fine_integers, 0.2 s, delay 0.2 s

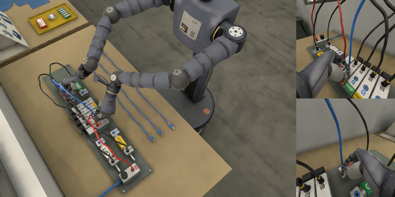R 793 -189 66, 48 36 -80, 67 -74 7, 7, tips 16 32 124, 15 63 126, 7 45 62, -10 43 56, -22 42 51. L 738 14 81, 55 -25 -80, -48 -87 -6, 8, tips 15 -31 124, 15 -63 126, 7 -45 64, -10 -42 57, -22 -41 52. Base. Camera 906 605 1155, -35 -40 -85, -78 63 2
79256,-18914,6581,-26263,-10495,-9125,689,1567,3184,12401,1515,6259,12589,655,4488,6218,-994,4297,5553,-2192,4201,5056,73839,1370,8080,27883,-7531,9547,765,1487,-3144,12378,1508,-6350,12556,658,-4468,6386,-1022,-4212,5719,-2160,-4141,5172,0,0,0

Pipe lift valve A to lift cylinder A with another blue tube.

73789,-21617,11972,-26668,-11779,-8051,711,1577,3123,12405,1465,6302,12587,658,4488,6949,-989,4048,6291,-2211,4015,5615,69389,4075,13138,28307,-9027,8456,748,1492,-3017,12355,1507,-6284,12541,658,-4368,7086,-1015,-4110,6285,-2134,-3899,5642,-8,0,3
